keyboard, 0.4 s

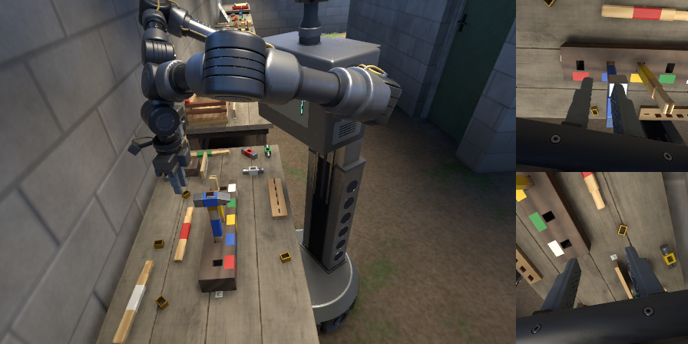R -325 480 863, 1 100 0, -99 1 15, 52. L -240 479 596, 1 100 0, 15 0 99, 23. Base. Camera 818, -3 59 80, 100 5 0

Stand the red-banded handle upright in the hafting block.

R> d2 r1 L> d2 r1 B -1 0 -3.7
